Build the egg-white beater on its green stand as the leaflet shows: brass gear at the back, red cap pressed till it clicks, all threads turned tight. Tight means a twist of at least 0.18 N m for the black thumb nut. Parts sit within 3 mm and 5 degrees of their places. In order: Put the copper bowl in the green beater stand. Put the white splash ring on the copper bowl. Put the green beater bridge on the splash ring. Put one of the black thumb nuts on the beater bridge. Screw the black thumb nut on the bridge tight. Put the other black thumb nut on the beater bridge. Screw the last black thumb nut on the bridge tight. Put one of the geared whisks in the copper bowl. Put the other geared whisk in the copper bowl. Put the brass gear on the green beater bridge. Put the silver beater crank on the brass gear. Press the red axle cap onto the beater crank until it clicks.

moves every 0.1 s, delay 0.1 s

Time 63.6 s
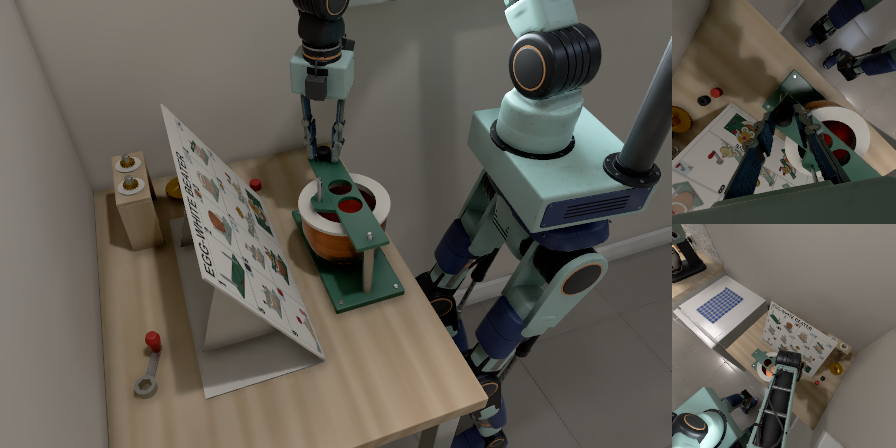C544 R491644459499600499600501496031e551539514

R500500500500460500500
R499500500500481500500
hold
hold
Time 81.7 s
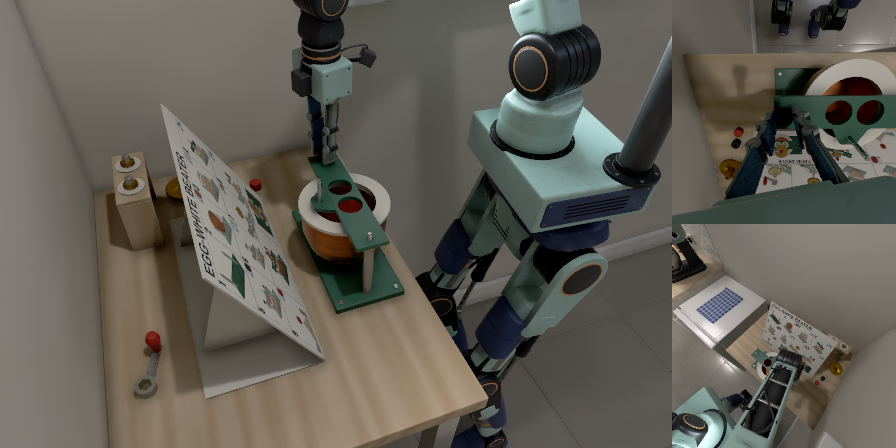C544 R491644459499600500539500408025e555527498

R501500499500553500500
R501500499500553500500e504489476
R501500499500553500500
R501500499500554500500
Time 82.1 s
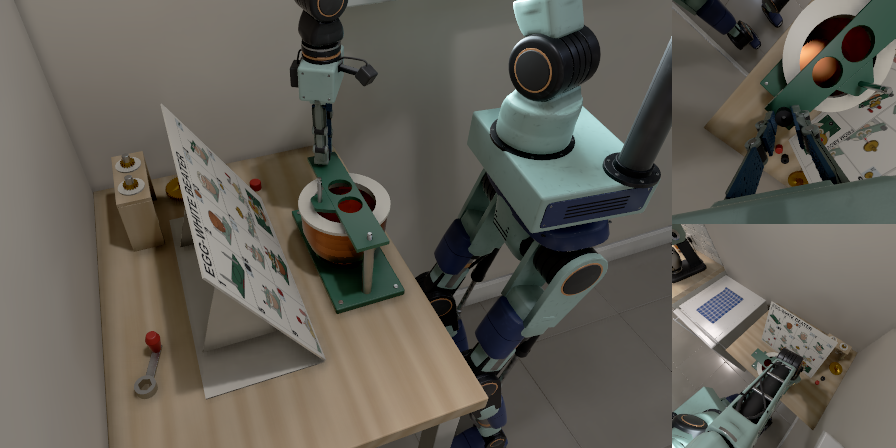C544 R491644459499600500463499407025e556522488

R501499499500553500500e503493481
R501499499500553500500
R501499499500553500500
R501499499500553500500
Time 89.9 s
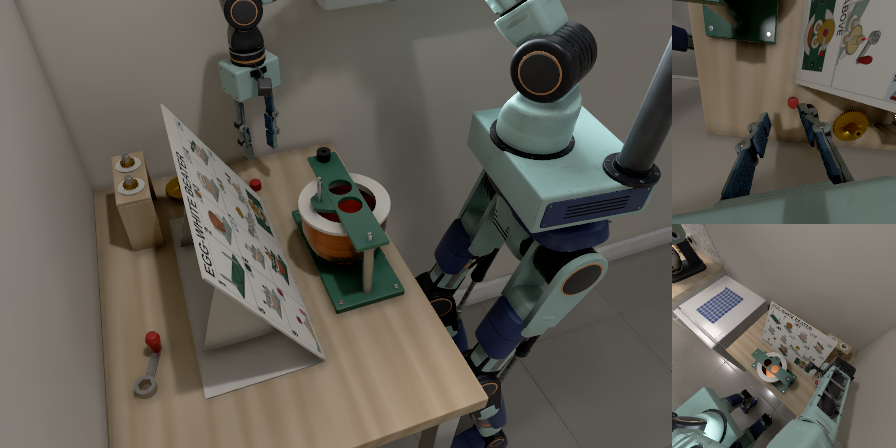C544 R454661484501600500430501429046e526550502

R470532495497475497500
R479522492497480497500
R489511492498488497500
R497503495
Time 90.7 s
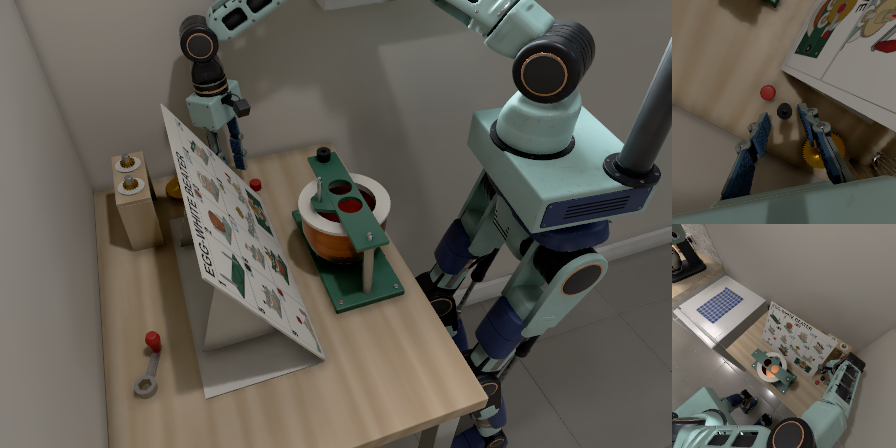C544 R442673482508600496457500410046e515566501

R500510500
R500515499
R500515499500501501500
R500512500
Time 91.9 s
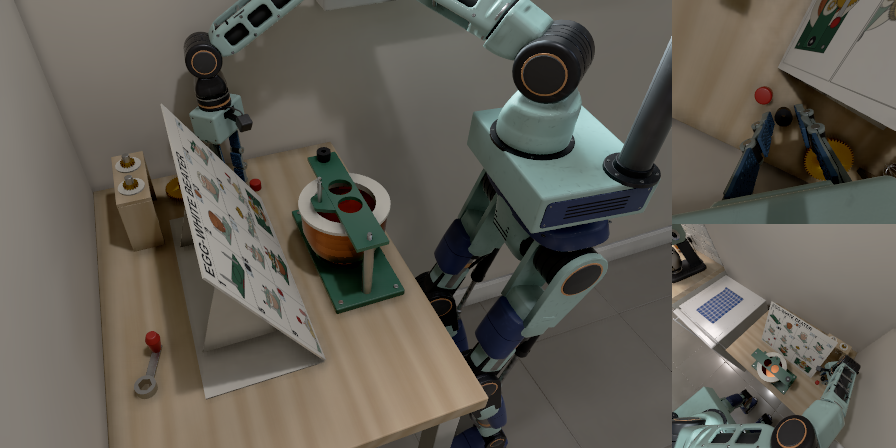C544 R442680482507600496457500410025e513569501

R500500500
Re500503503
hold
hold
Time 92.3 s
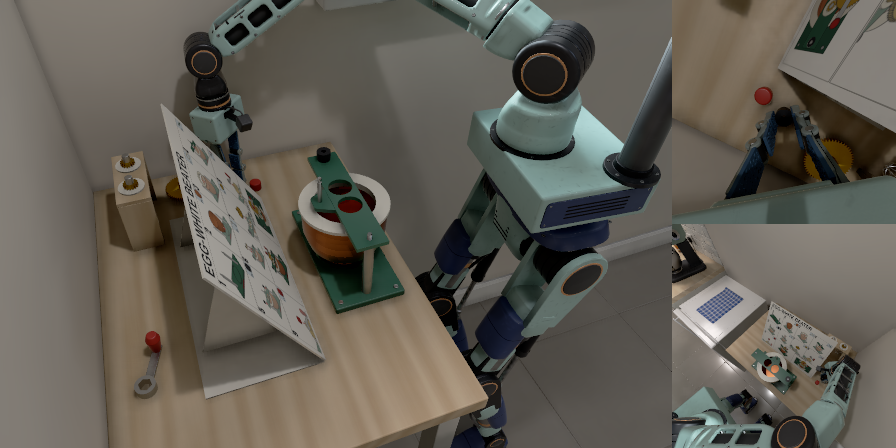C544 R442681482507600496456500410025e513570502

hold
hold
R500493500
R502485500
R511474502
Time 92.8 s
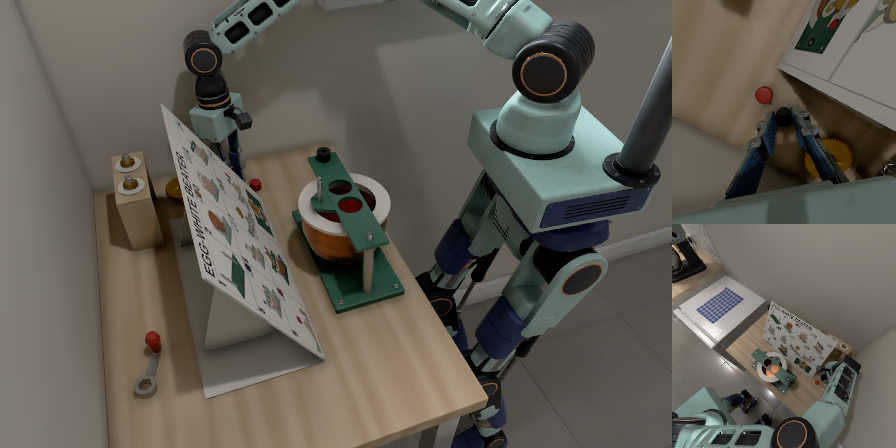C544 R443677482507600496457500410025e514568502

R521467504
R529461503
R534460499e530463506
R534461490e530465502
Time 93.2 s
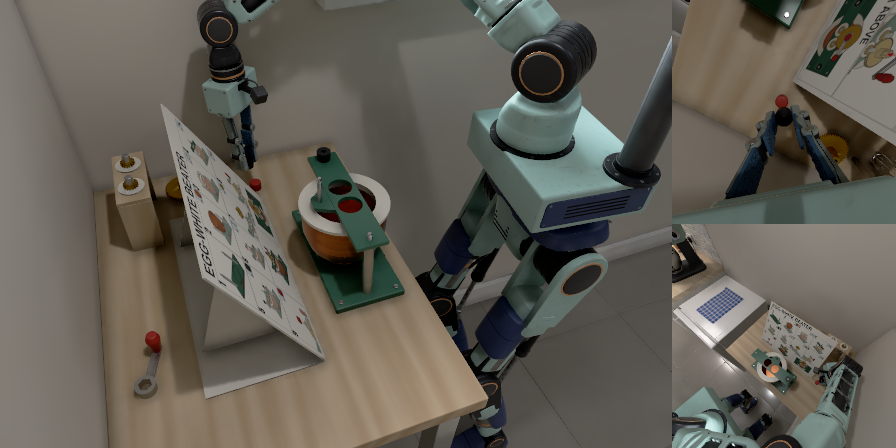C544 R454662483506600496457499410025e526552504

R532462482
R530464474
R527467469
R526469465
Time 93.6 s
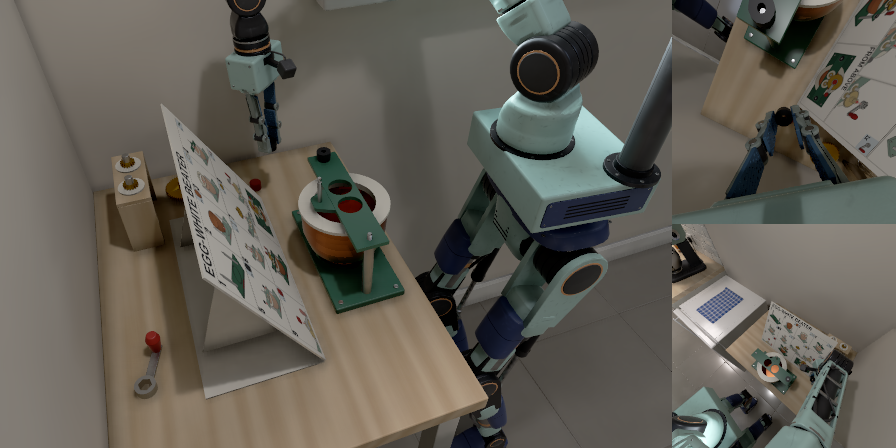C544 R467646472506600496457499410025e537537499

R526471462e519477483
R529474463e520479484
R532477464e523479482
R536481466e526479480
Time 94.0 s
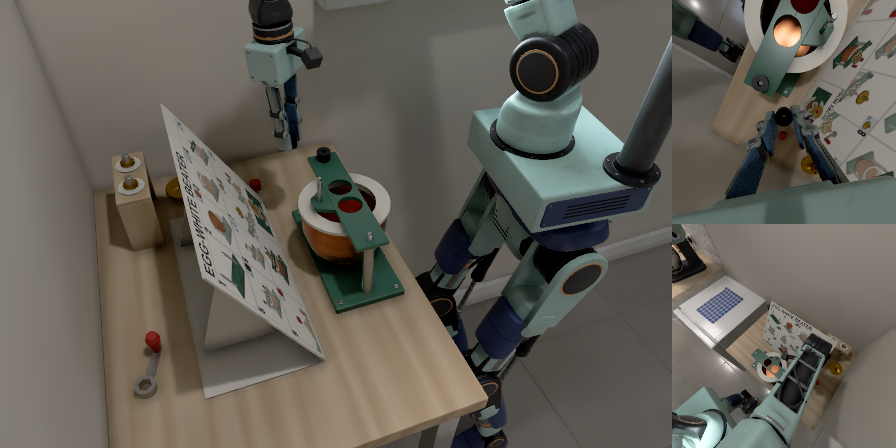C544 R479634457506600496457499410025e547527491

R539485466e529480479
R541490467e528482478
R540495465e525484477
R534501461e516489479
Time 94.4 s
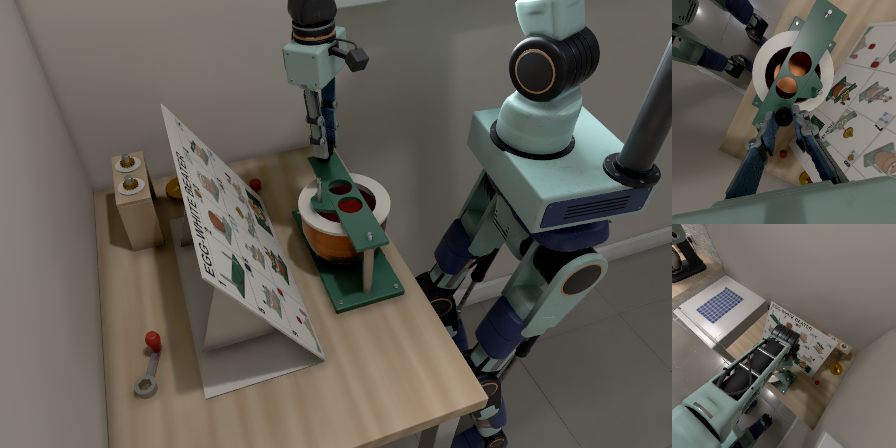C544 R496630442506600496457499410025e560518481

R529506456e504495482
R522510452e491501487
R516512451e480505489
R511514453e474508489
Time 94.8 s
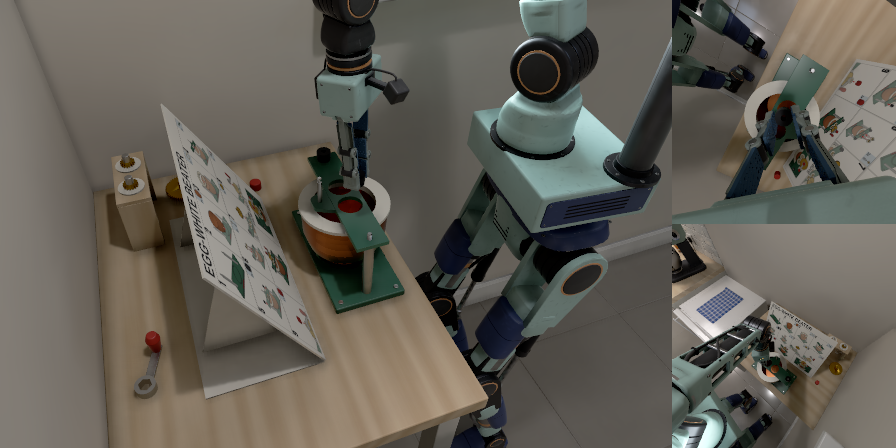C544 R507634422507600497457500410025e557518474

R509514456e473509488
R506510468
R504506481
R502503492
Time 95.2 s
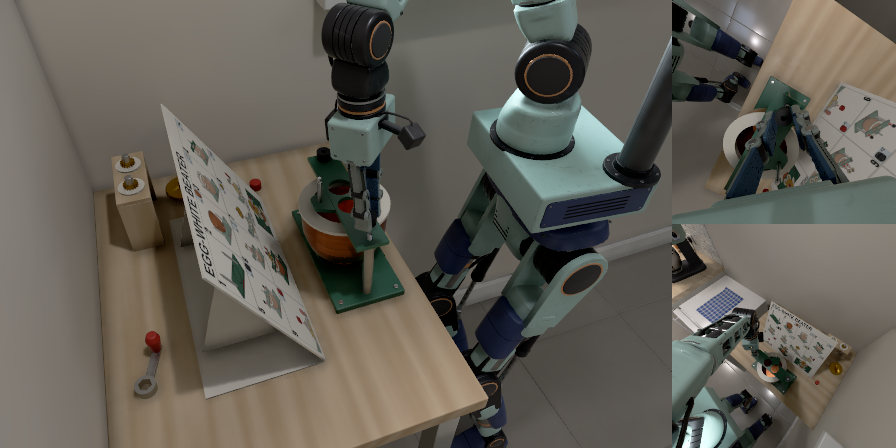C544 R510638407508600496457500410025e549521469

hold
R500500500
hold
hold
R500502500
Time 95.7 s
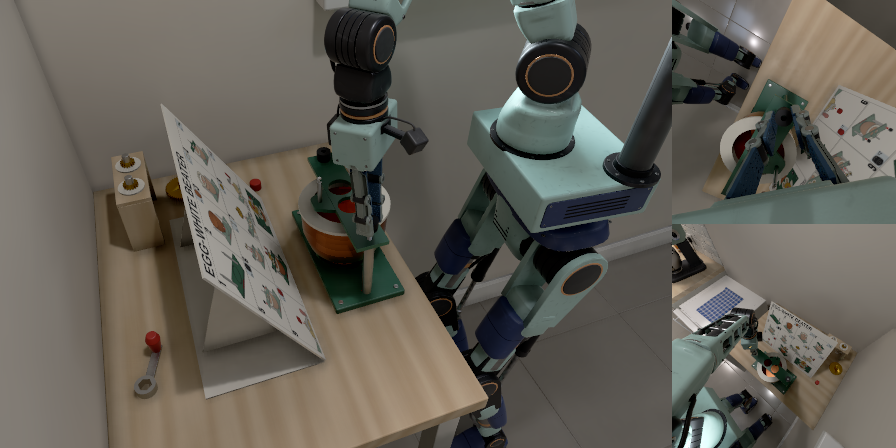C544 R510639407507600495457499410025e548521469

R500504500
R500506500
R500507500
R500507500
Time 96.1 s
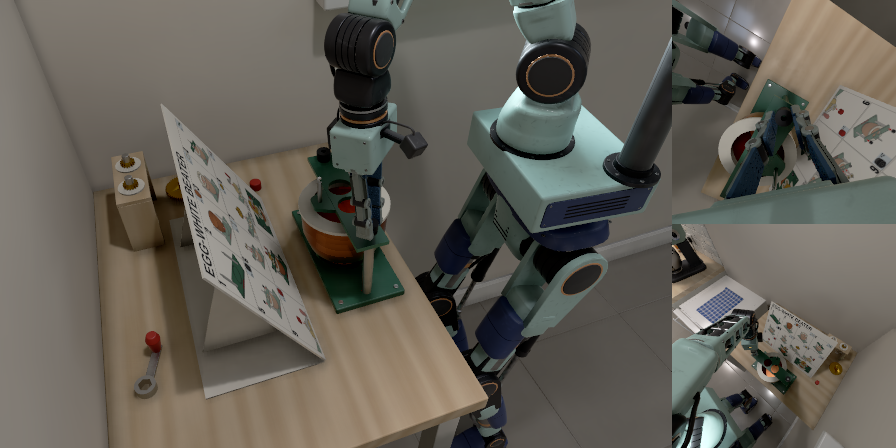C544 R510641407507600496457499410025e547522469

R500506500
R500505500
R500503500
hold
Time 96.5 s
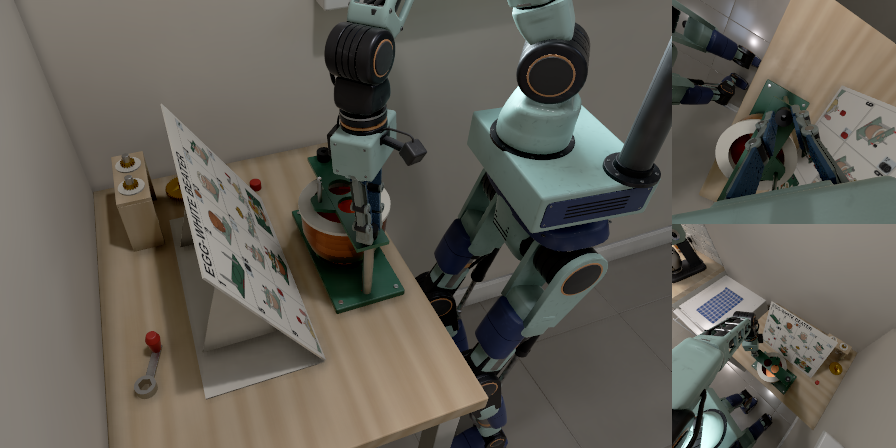C544 R510643407507600496457499410025e546522469

hold
R500502500500500500510
R500502500500500500509
hold
hold
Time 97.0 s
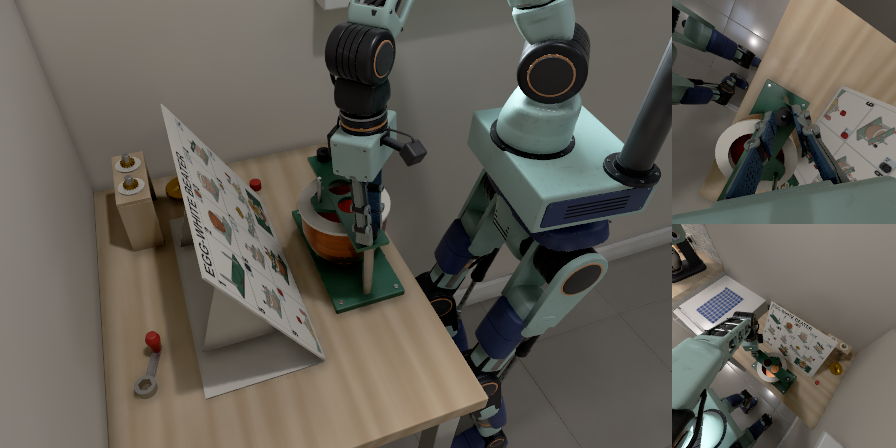C544 R510643407507600496457499410034e545522469

hold
hold
R500500499501489503500
R501501499502477506500
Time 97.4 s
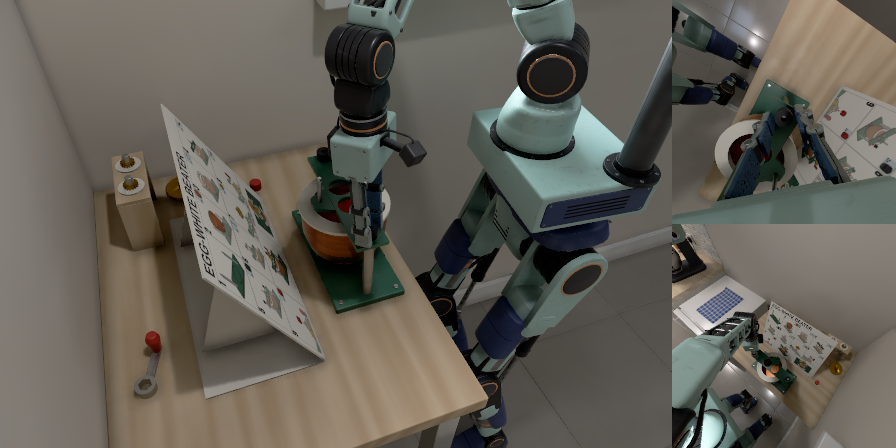C544 R510643407506600496462499407034e545522468

R501501499502464506500e498502503
R500501500501456504500
R499500500500451502500e486509515
R500500500500450501500
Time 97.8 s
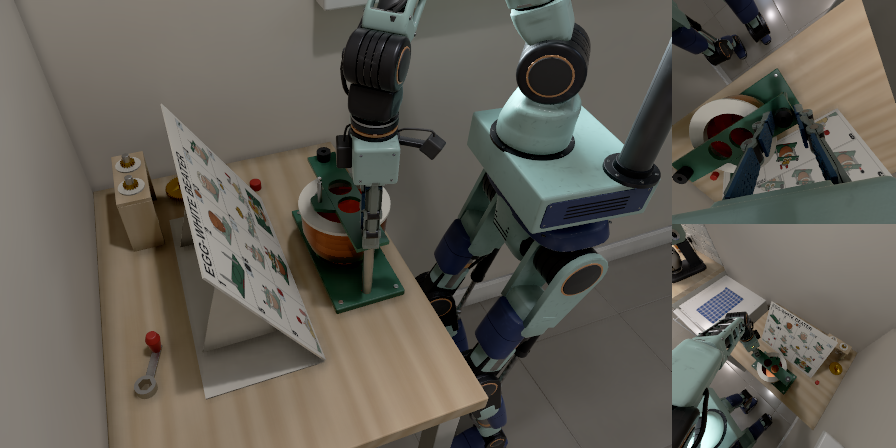C544 R510644406500600500524500403034e543524472

R500500500500451500500e481514518
R500500500500451499500
R500500500500450499500
R500501500500451500500e480520517
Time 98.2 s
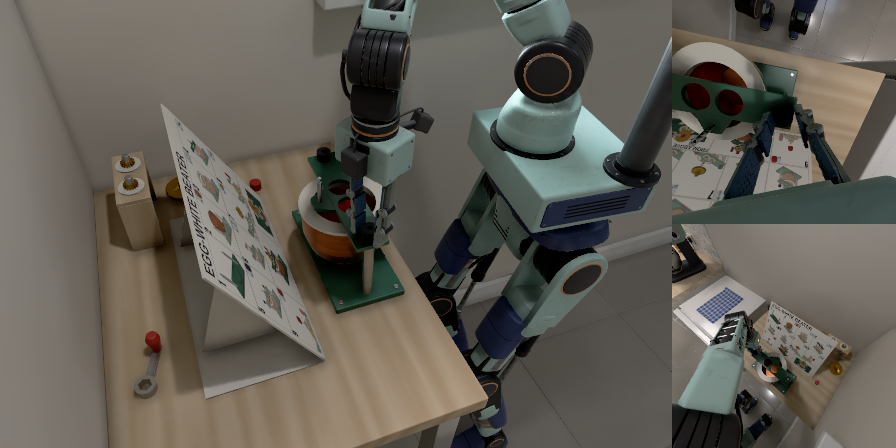C544 R510644406500600500583499445034e535531479

R500501499500450500500
R499500500500450500500
R500500500500450500500e482522514
R501500500500450500500
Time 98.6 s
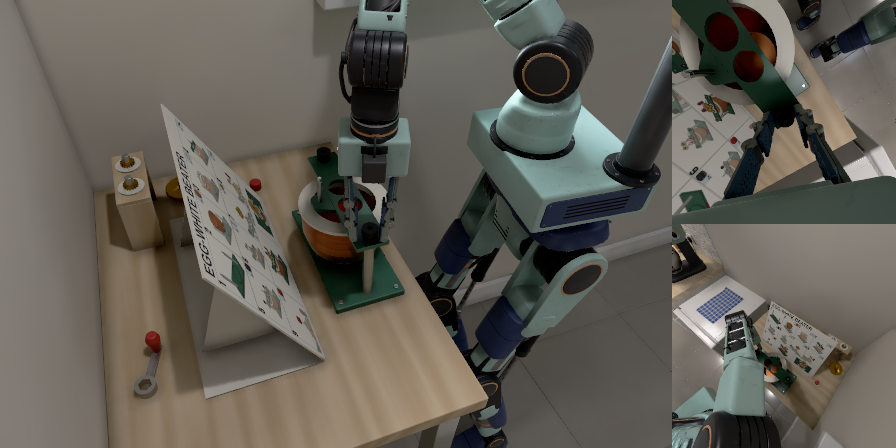C544 R510644406500600500599500517034e526540486

R500500500500451500500e483524511
R500500500500450500500
R500500500500451500500
R500500500500450500500e485523507
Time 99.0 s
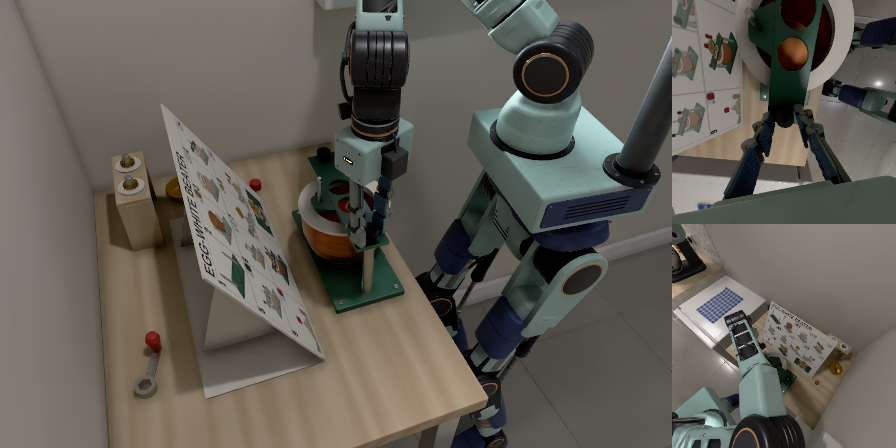C544 R510644406500600499561501579034e520550491

R500500499500450500500
R500501500500451500500e487523504
R500501500500456500500
R500500500500462500500
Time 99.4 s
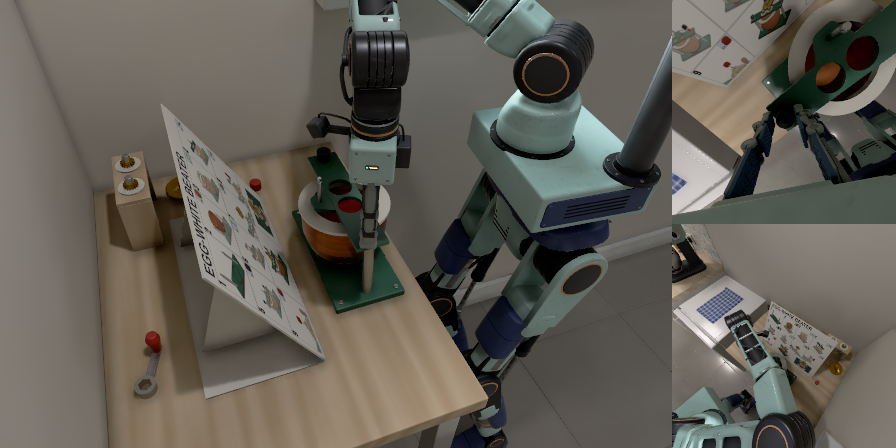C544 R510644406500600499494501600034e514560493

R500500499500473501500e494512501
R500500500501484500500
R500500500500492500500
R500500500500498500500
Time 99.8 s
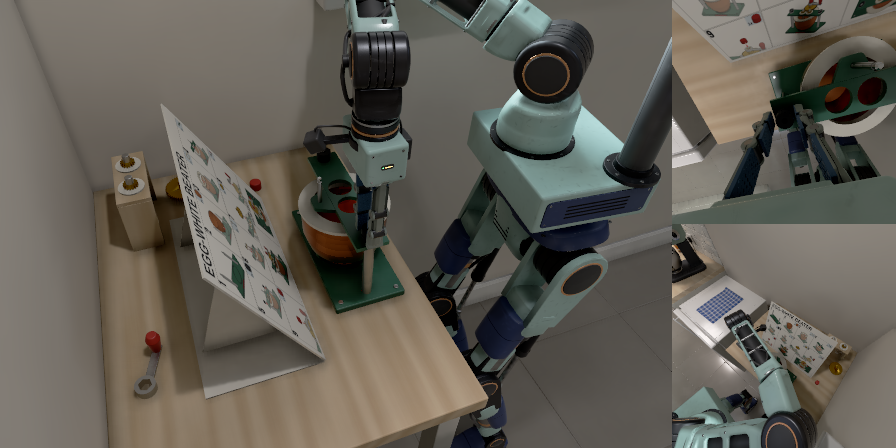C544 R510644406500600499466501594034e512563494

hold
hold
R501500500
R502500501500500500466
hold
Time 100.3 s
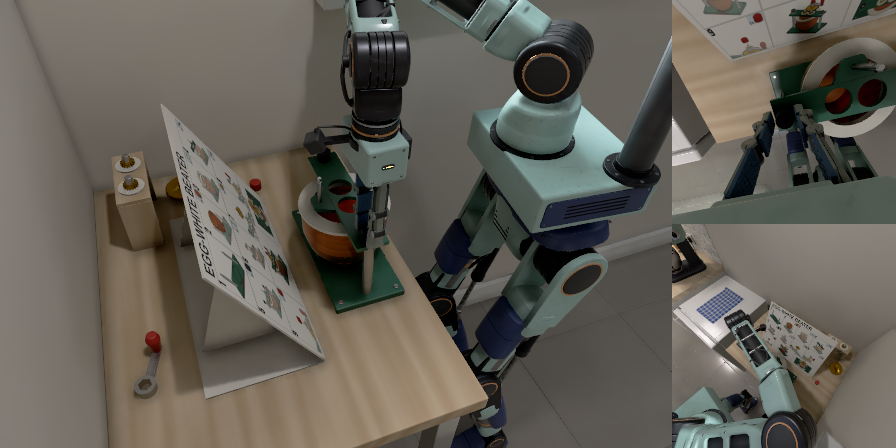C544 R510644406500600500466500594034e512563494

hold
hold
hold
hold
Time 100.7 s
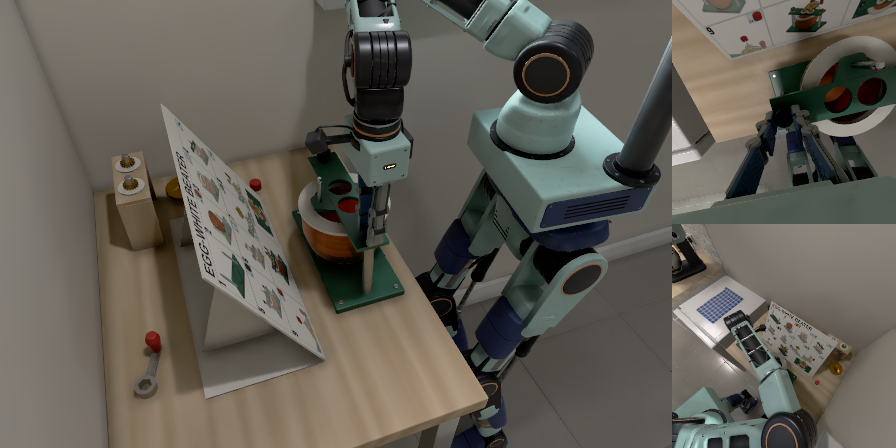C544 R511644406500600500466500594024e513563494

R500500500500504500500
R500500500500522500500
R500500500500542500500e509483498
R500500500500552500500
